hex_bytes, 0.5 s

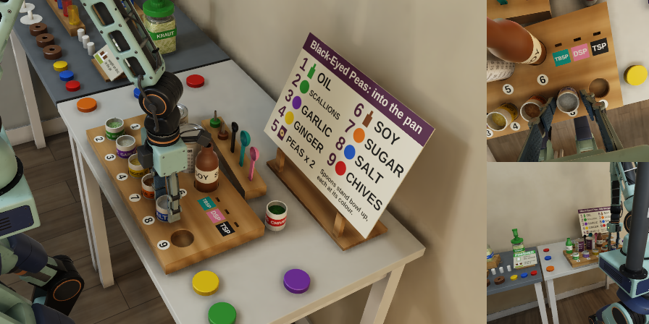R -118 882 875, 0 100 0, 50 0 -87, 59. Base. Camera 951, 3 65 76, 100 -5 0

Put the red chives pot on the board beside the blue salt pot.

81180971C80080080090A800800800
